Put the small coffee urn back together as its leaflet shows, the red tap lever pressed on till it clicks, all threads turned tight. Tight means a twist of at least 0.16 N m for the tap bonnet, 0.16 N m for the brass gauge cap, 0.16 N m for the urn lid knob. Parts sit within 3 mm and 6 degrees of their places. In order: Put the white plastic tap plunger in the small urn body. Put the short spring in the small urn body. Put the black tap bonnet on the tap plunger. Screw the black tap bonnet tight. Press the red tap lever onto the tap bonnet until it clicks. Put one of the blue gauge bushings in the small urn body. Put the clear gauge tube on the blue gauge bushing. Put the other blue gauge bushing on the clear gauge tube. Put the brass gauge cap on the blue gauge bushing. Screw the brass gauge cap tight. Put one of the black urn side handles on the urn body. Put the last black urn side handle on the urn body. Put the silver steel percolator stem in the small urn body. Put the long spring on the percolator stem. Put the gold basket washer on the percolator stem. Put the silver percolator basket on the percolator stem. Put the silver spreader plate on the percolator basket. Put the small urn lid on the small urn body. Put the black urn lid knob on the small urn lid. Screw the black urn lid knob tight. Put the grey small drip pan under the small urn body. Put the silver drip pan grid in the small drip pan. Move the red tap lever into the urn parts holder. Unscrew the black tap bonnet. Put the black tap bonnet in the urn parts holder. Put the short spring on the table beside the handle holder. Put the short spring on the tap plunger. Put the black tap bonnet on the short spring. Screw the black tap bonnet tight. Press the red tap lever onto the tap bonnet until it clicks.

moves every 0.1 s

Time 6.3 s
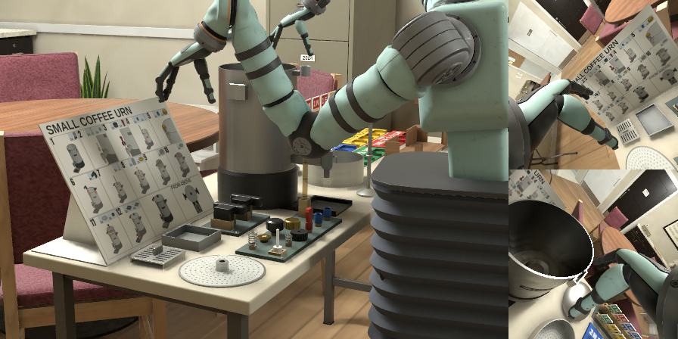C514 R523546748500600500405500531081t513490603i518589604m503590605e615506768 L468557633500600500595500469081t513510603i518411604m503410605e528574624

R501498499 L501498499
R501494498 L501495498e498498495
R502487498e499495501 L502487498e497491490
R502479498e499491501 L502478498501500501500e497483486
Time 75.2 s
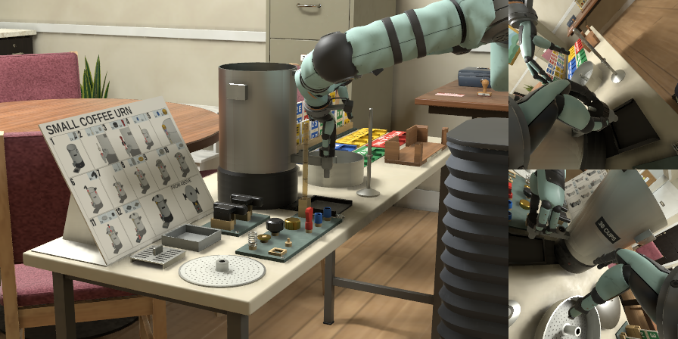C514 R549587749500600500402500480081t513490603i518589604m503590605e638539786 L543600707500600500469500405028t517481605i520439605m505441605e539536616

L503498499500512500500t498473490i498516496m500513495
Lt496472489i498517495
Lt495472489
L503498499500501500500
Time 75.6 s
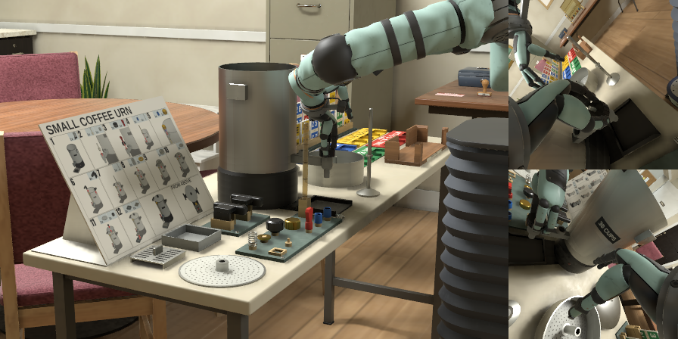C514 R549587749500600500402500480081t513490603i518589604m503590605e639539786 L543600707500600500460500408027t518480604i519440605m503441605e539537617

Lt494472489
hold
L501498499500500500500
hold
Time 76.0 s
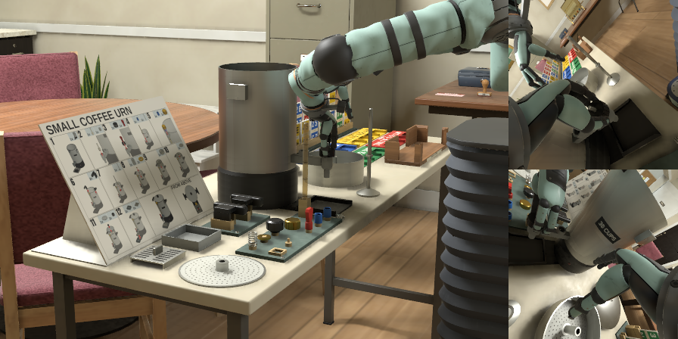C514 R550587749500600500402500480081t513490603i518589604m503590605e639539786 L543600707500600500460501408027t517480604i519440605m503441605e539537617

Lt493472489m502513495
hold
L501499499500500500500
hold
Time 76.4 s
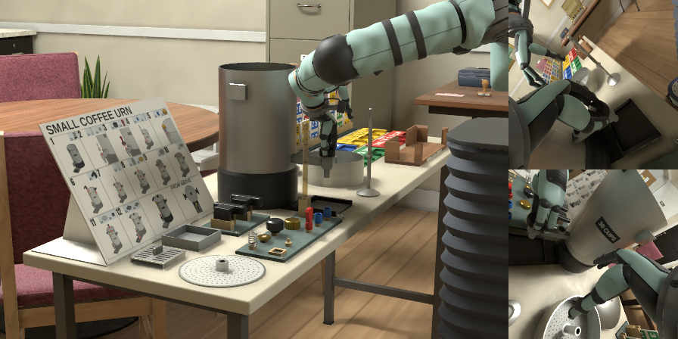C514 R550587749500600500402500480081t513490603i518589604m503590605e639539786 L543600707500600501461501408028t517481604i520440605m505441605e539537617

L501498499t492472489i499516496
hold
Lt495473490i499515496m500512495
Lt496487497i499507499m500506498
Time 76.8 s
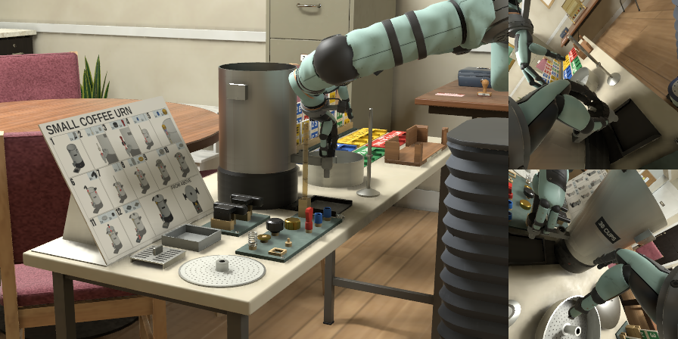C514 R550587749500600500402500480081t513490603i518589604m503590605e639539786 L543600707500600501461501408028t515481604i521440605m504441605e539537617

Lt501500500i499500500m500501500
Lt501501500i499499500m500499500
Lt500501500i499498500m500498500
Lt499502500i499498500m500498500
Lt499503500i500497500m500497500
Lt498509500i500492500m501491500
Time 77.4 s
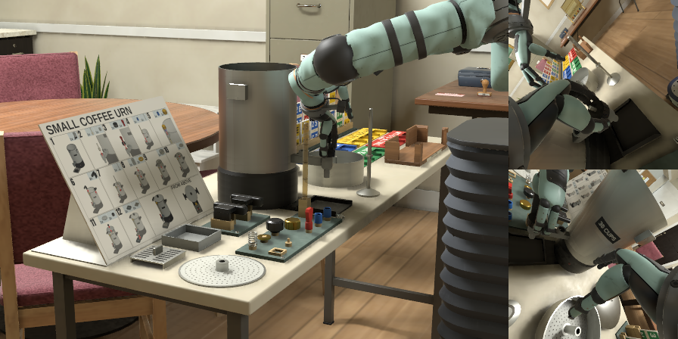C514 R550587749500600500402500480081t513490603i518589604m503590605e638539786 L543600707500600500460501408036t516485605i520436606m504437605e539537617

Lt497506500i500494500m501492500
Li500497500m501496500
hold
Lt499500500i500501500
Lt499500500
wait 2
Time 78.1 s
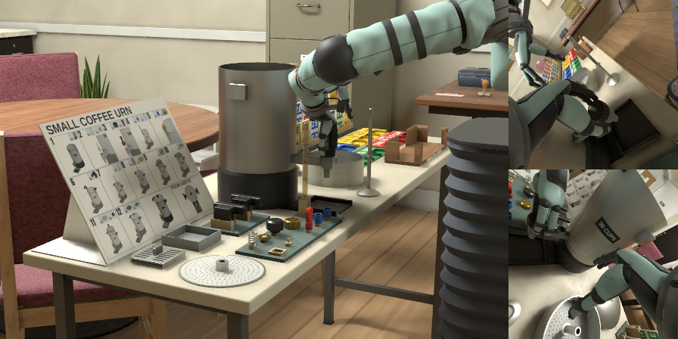C514 R550587749500600500402500480081t513490603i518589604m503590605e638539786 L543600707500600500460500408046t513490605i520431606m505431605e539537617

L503485499500501500500
L506474496499499501500t500497500i500503500m500503500
L514479485499490501500t500492500i500508500m500509500
L521490474500480500500t500494500i500506500m500507500
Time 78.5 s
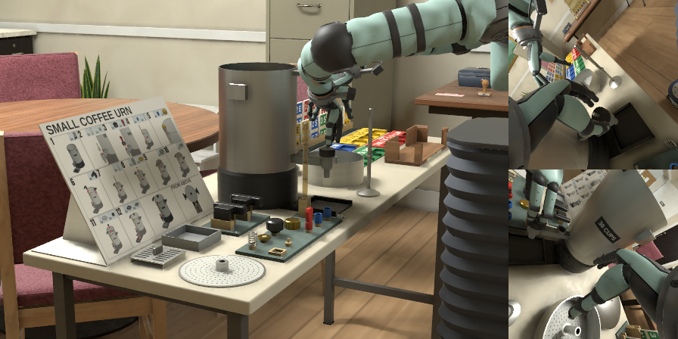C514 R550587749500600500402500480081t513490603i518589604m503590605e638539786 L547592703499600499470499405037t513486605i520436606m505436605e538531613

L519500466500474499500t500491499i500504499m500504499
L512507463500471499500t500499500i500504500m500502500
L502512464500470500500t500496500i500505500m500505500
L494514465500470500500t500497500
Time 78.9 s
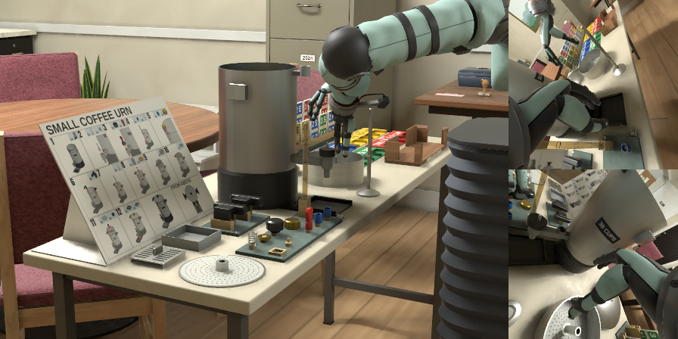C514 R550587749500600500402500480081t513490603i518589604m503590605e639539786 L550596687500600499514500401027t513481604i520441606m505441605e541532596

L487516465500469500500t500497500m500501500
L482517465500469500500t501486497i499508498m500506498
L479518466500470500500t500499500i500501500m500501500
L476519466500470500500t500495499i500503499m500504499
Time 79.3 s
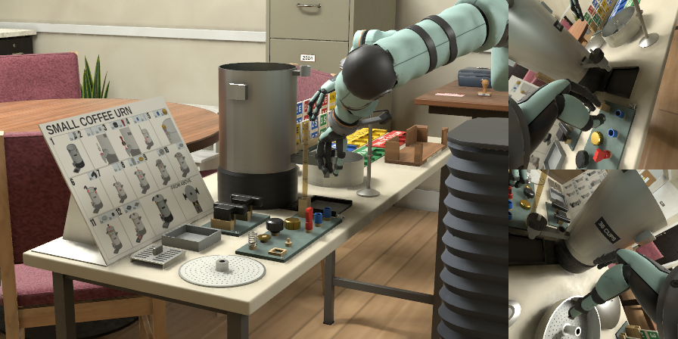C514 R550587749500600500402500480081t513490603i518589604m503590605e638539786 L541604672501600500557500418016t513474604i520446605m505445605e549538582

L475520466499469500500t499505501i500497501m500498501
L475520466499470501500
L480516472499475501500
L485511479499481501500
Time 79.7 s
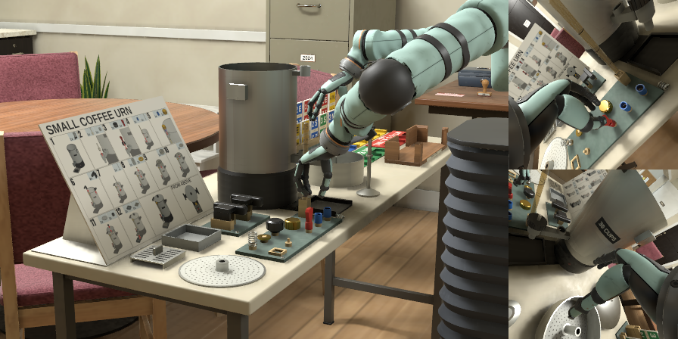C514 R550587749500600500402500480081t513490603i518589604m503590605e638539786 L531612658501600500585499448021t513477604i520444606m505444605e555543576

L492506489500490501500
L498502497500497500500
hold
hold
L501498500
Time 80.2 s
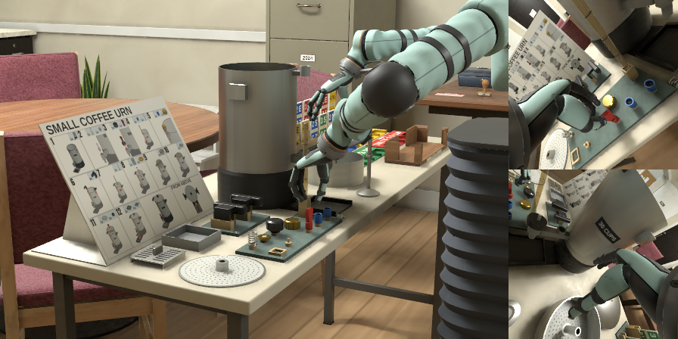C514 R550587749500600500402500480081t513490603i518589604m503590605e638539786 L530614657501600500588499453021t513478604i520444606m505444605e556545575

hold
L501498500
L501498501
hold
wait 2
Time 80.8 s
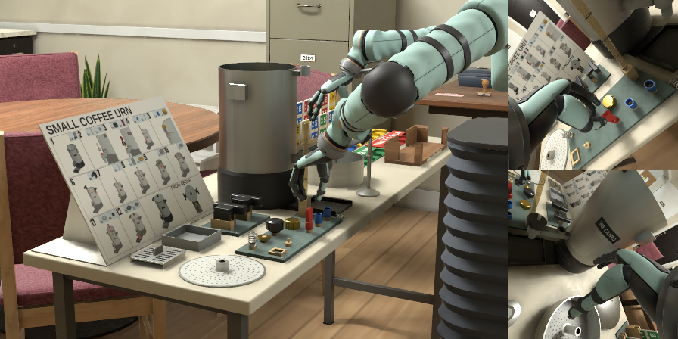C514 R550587749500600500402500480081t513490603i518589604m503590605e638539786 L530613657501600500588499452021t513478604i520444606m505444605e556545575

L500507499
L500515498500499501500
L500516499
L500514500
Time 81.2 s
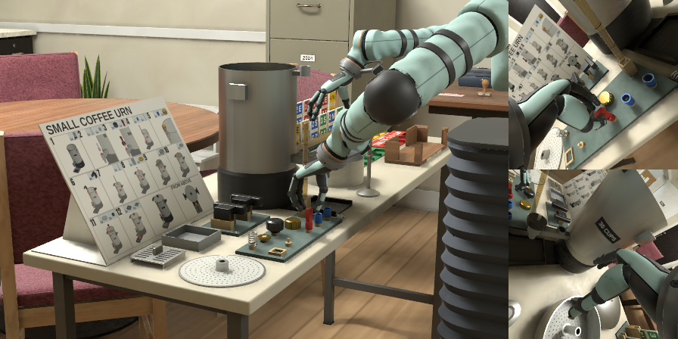C514 R550587749500600500402500480081t513490603i518589604m503590605e638539786 L529620657500600500588500453021t513478604i520444606m505444605e557548576

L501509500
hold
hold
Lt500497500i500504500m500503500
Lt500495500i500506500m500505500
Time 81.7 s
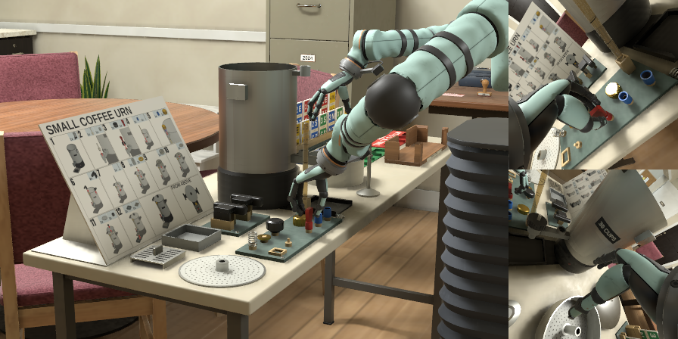C514 R550587749500600500402500480081t513490603i518589604m503590605e638539786 L529622657500600500588500453021t513477604i520445606m505444605e558550577

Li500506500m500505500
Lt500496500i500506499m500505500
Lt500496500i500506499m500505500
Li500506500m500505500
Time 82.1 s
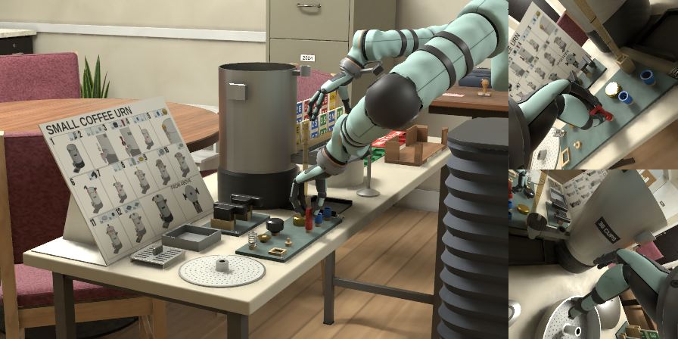C514 R550587749500600500402500480081t513490603i518589604m503590605e638539786 L529622657500600500588500453008t513472604i520452605m505450605e558550577

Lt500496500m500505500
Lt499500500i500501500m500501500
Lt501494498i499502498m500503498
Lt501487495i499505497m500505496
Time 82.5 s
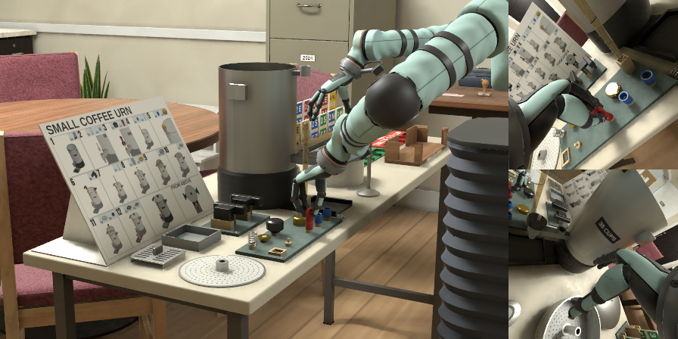C514 R550587749500600500402500480081t513490603i518589604m503590605e638539786 L529622657500600500588500453006t513472605i520454606m505453606e558550577

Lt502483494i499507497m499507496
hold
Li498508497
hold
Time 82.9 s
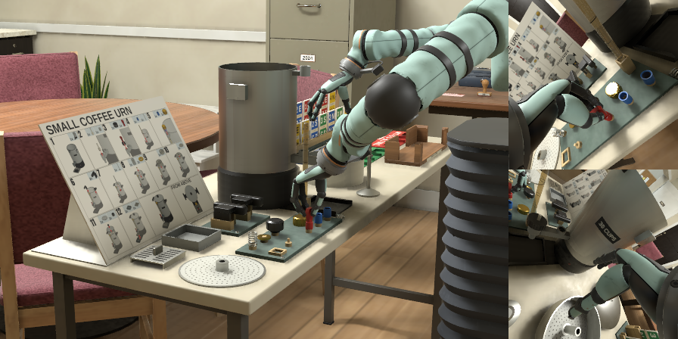C514 R550587749500600500402500480081t513490603i518589604m503590605e638539786 L529622657500600500588500453003t513469604i520454605m505453605e558550577

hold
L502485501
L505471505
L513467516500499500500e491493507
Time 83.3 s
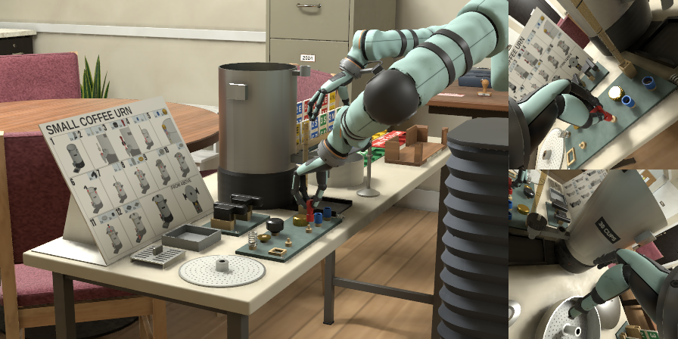C514 R549587749500600500402500480081t513490603i518589604m503590605e638539786 L530616658500600500588500453003t513469604i520454605m505453605e557547576

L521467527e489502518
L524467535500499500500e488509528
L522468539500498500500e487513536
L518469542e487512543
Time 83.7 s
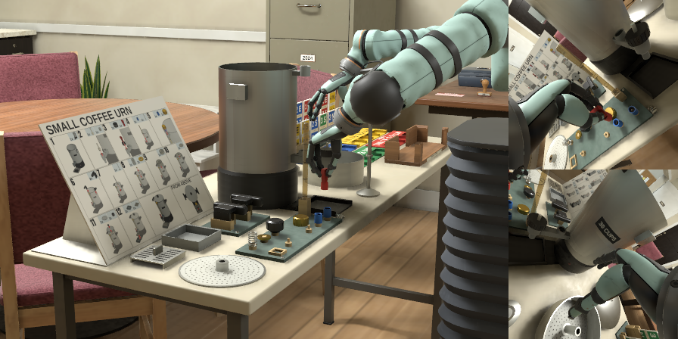C514 R550587749500600500402500480081t513490603i518589604m503590605e638539786 L539602672500600500590500455003t513469604i520454605m505453605e552550587

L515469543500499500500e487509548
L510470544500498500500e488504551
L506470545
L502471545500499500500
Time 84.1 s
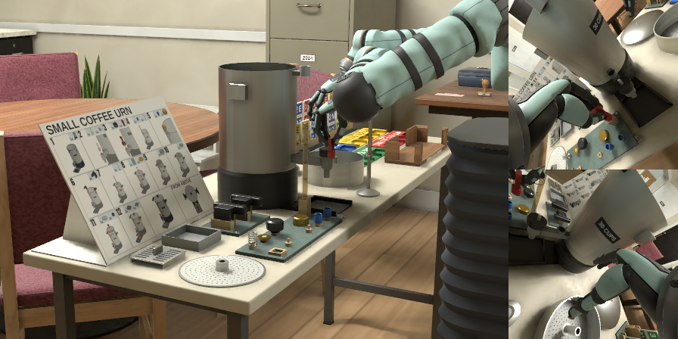C514 R550587749500600500402500480081t513490603i518589604m503590605e638539786 L544589692500600500590500457003t513469604i520454605m505453605e547552609

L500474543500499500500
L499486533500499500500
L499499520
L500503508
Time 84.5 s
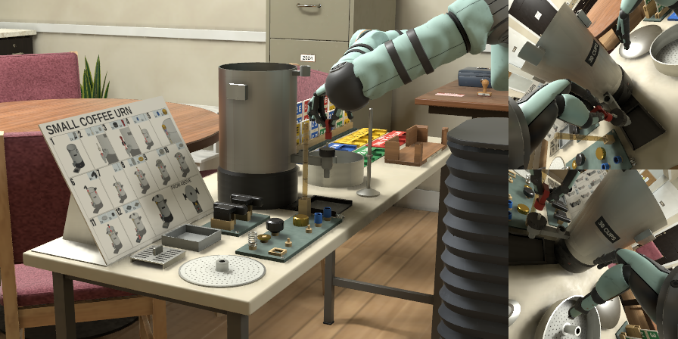C514 R550587749500600500402500480081t513490603i518589604m503590605e638539786 L543583707500600499591499459003t513469604i520454605m505453605e546551626

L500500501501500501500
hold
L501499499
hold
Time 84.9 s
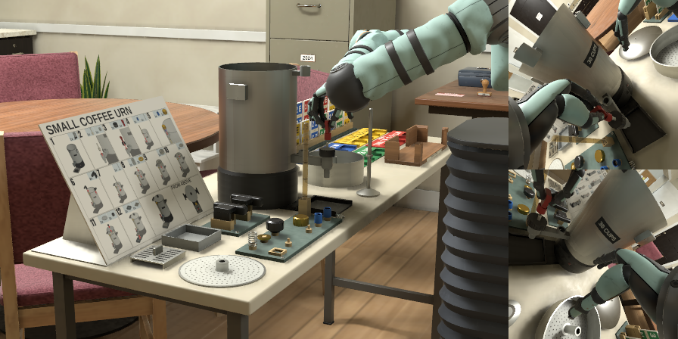C514 R550587749500600500402500480081t513490603i518589604m503590605e639539786 L543584708499600500591500459003t513469604i520454605m505453605e546551626

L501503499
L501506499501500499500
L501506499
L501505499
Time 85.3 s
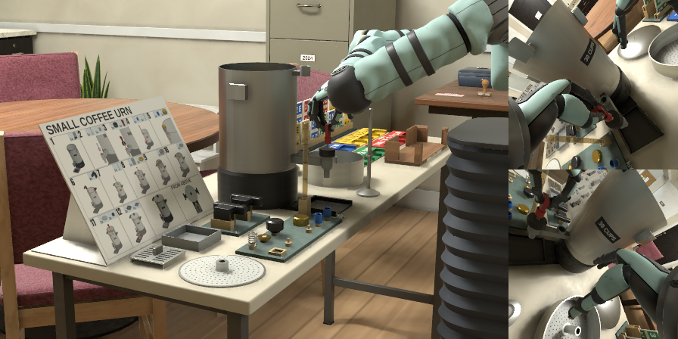C514 R550587749500600500402500480081t513490603i518589604m503590605e638539786 L543586708500600500591500459003t513469604i520454605m505453605e547552625

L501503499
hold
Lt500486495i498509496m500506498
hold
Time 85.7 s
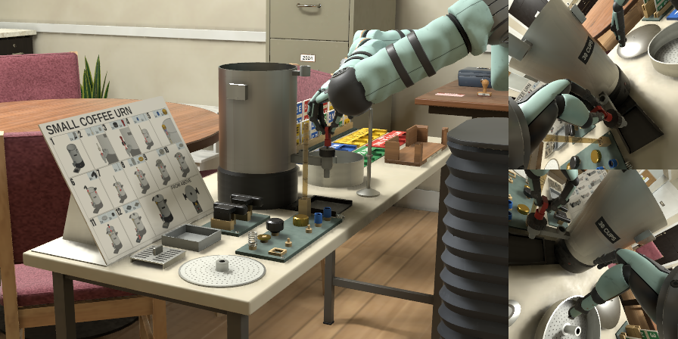C514 R550587749500600500402500480081t513490603i518589604m503590605e638539786 L543587708500600500591500459003t513469604i520454605m505453605e547553625

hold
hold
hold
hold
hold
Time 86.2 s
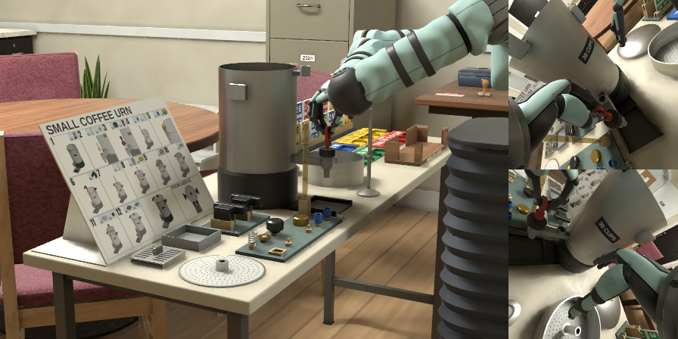C514 R550587749500600500402500480081t513490603i518589604m503590605e638539786 L543587708500600500591500459003t512470604i519455605m505453605e547553625

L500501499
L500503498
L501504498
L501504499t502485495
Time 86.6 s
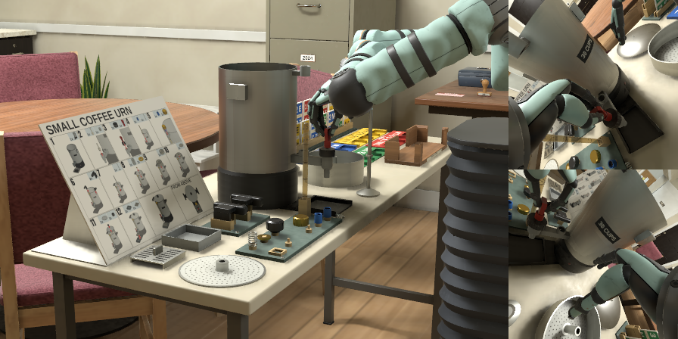C514 R550587749500600500402500480081t513490603i518589604m503590605e638539786 L543588708500600501591500459003t512470604i519455605m505453605e547553625

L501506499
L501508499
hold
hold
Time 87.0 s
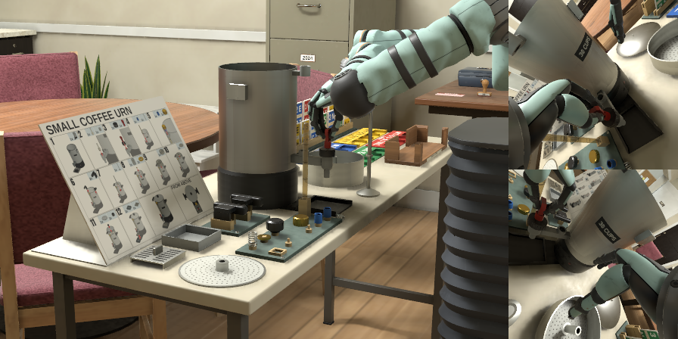C514 R550587749500600500402500480081t513490603i518589604m503590605e638539786 L543590708500600500591500459003t511470604i519455604m505453605e548554625

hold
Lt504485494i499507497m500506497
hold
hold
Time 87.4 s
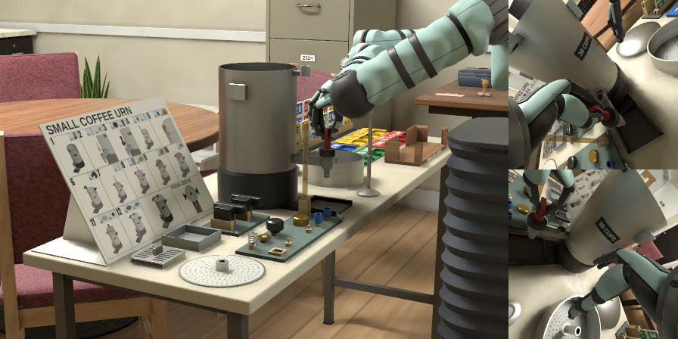C514 R550587749500600500402500480081t513490603i518589604m503590605e638539786 L543590708500600501591500459003t511470604i520455605m506453605e548554625

L501499499
L501497499t503489496i498506498m499505498
L501497499t501496499i499502499m500502499
Lt500501500i500499500m500499500
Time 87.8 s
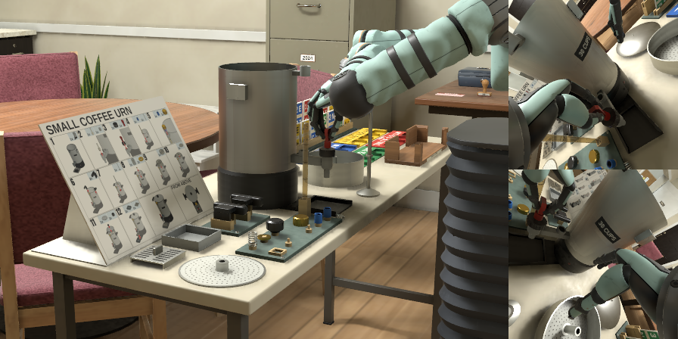C514 R550587749500600500402500480081t513490603i518589604m503590605e638539786 L543590708500600500591500459004t512471604i520454605m506453605e548554625

Lt500501500
L501498499t500501500i500498500m500498500
Lt500502500i500498500m500497500
Lt500506500i500493500m500493500
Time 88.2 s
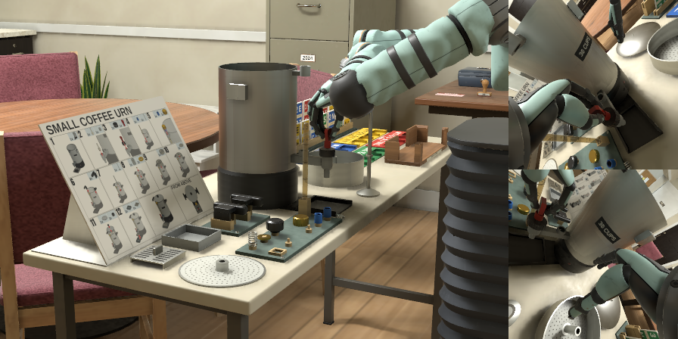C514 R550587749500600500402500480081t513490603i518589604m503590605e638539786 L543590707500600500591500459009t511473604i520452605m506450605e548554625

Lt501507500i500492500m500493500
Lt501504500i500493500
hold
L501496499
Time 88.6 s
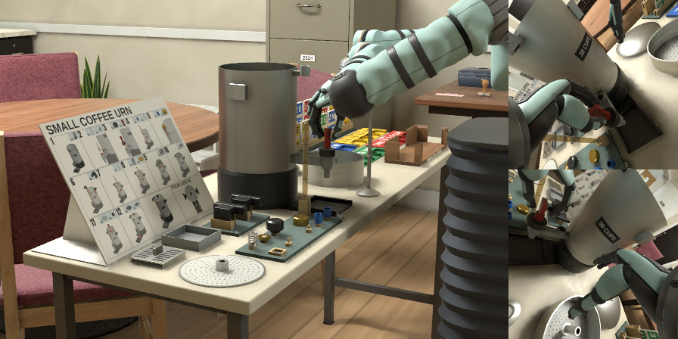C514 R550587749500600500402500480081t513490603i518589604m503590605e638539786 L543590707500600500591500459021t512478604i520444605m506444605e548554625

L501486499
L500478498499500500500t500503500i500497500m500497500
L496486489498505501500i500496500
L491499478497510502500
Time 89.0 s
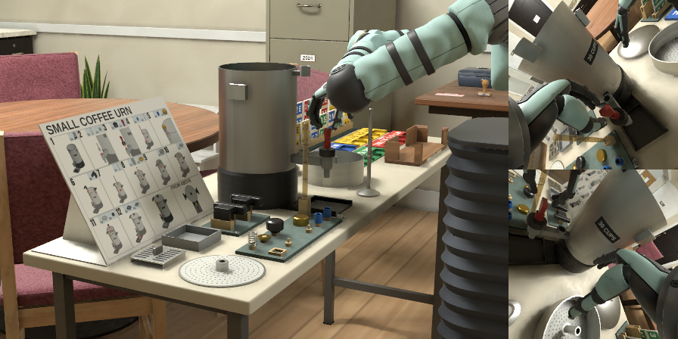C514 R550587749500600500402500480081t513490603i518589604m503590605e638539786 L542584704499600498589500454026t512480604i520441605m506441605e546551623

L492518471496514503500
L495535468496516503500
L499543468496517503500e506505460
L503545469496517504500e508504465
